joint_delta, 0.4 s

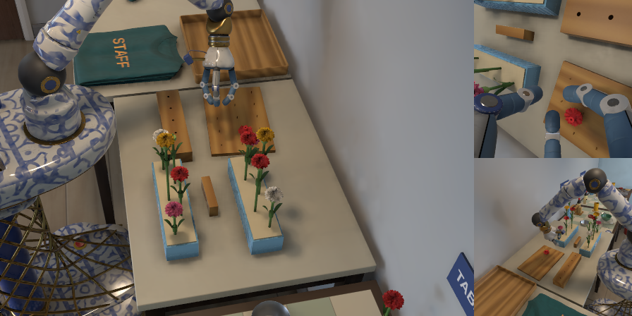R joints -1 38 -4 96 -28 66 -37, 485 -130 157, -28 -46 -84, 55 64 -53, 27, tips 0 -22 146, 18 11 146, -19 10 147. Torso joints 566. Base. Camera -184 -1195 1225, 40 57 -72, 84 -54 4

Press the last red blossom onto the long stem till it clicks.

R412689507467168560587500t500499500i501500500m500500500 B500500500
